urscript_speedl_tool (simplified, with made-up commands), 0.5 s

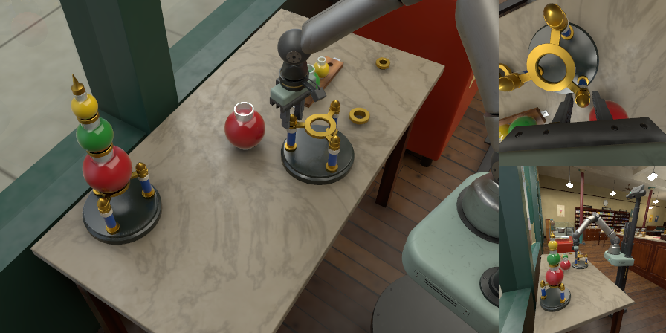R 79 950 940, 0 100 0, -74 0 -67, 34. Base. Camera 1085, -2 77 64, 100 3 0

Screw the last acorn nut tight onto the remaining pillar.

speedl(in_tool([0.000, 0.001, -0.001, 0.00, 0.00, -0.02]), a=5)
rq_move(254)
set_base([0.000, 0.000, 0.000])
